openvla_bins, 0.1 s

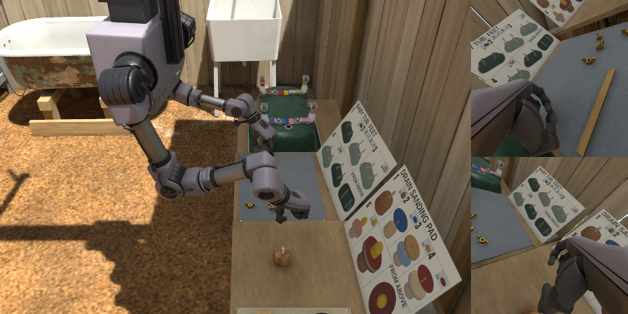R 174 190 1305, 3 80 60, 88 -31 36, 20, tips 15 22 108, 23 71 109, 5 44 74, -11 40 66, -27 38 59. L 122 -28 1805, 2 79 61, -86 -29 42, 9, tips 16 -28 108, 22 -61 109, 5 -44 65, -12 -42 58, -27 -39 53. Base. Camera 1111, -3 -80 -60

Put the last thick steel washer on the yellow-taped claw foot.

128 128 128 128 128 128 54 128 128 128 128 128 128 128 128 128 128 128 128 128 128 128 134 114 129 128 120 122 0 128 128 128 128 128 128 128 128 128 128 128 128 128 128 128 128 128 128
